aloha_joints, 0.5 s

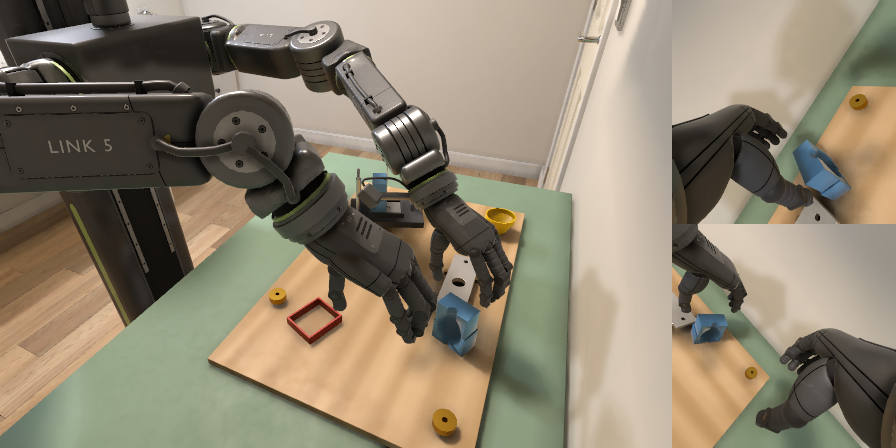R joints 110 49 -110 84 89 -53 27, 639 -257 971, -1 2 -100, 98 19 -1, 58, tips 13 4 104, 18 74 105, 4 74 105, -10 75 102, -23 75 92. L joints 94 -6 -112 43 83 -38 37, 699 -101 890, 13 -5 -99, -90 41 -14, 63, tips 13 -2 105, 17 -77 105, 4 -77 105, -11 -78 102, -23 -79 90. Torso joints 631. Base. Camera 736 -518 1261, -38 73 -57, 90 44 -4
[1.647, -0.108, -1.949, 0.754, 1.453, -0.668, 0.639, 0.78, 0.013, -0.002, 0.105, 0.017, -0.077, 0.105, 0.004, -0.077, 0.105, -0.011, -0.078, 0.102, -0.023, -0.079, 0.090, 1.928, 0.847, -1.926, 1.466, 1.547, -0.921, 0.479, 0.72, 0.013, 0.004, 0.104, 0.018, 0.074, 0.105, 0.004, 0.074, 0.105, -0.010, 0.075, 0.102, -0.023, 0.075, 0.092, 0.631, 0.000, 0.000, 0.000]

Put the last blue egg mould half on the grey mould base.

[1.594, -0.174, -1.888, 0.642, 1.412, -0.675, 0.596, 0.78, 0.013, -0.002, 0.105, 0.018, -0.077, 0.105, 0.004, -0.077, 0.105, -0.011, -0.078, 0.102, -0.023, -0.079, 0.090, 1.942, 0.843, -1.973, 1.372, 1.499, -0.940, 0.593, 0.72, 0.013, 0.004, 0.104, 0.018, 0.074, 0.105, 0.004, 0.075, 0.105, -0.010, 0.075, 0.102, -0.023, 0.077, 0.092, 0.631, 0.000, 0.000, 0.000]
